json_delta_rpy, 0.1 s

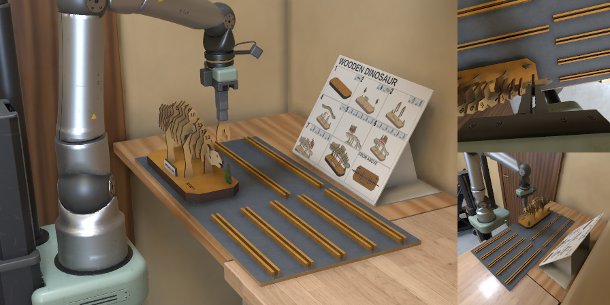R 402 119 218, 1 0 -100, -11 -99 0, 5. Base. Camera -283 -1441 750, 38 86 -34, 91 -42 -3

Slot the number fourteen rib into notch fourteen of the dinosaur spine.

{"arm": {"position": {"x": -6.5, "y": 4.7, "z": -6.6}, "rotation": {"roll": 0.2, "pitch": -0.1, "yaw": 1.6}, "grip": 0.00}}
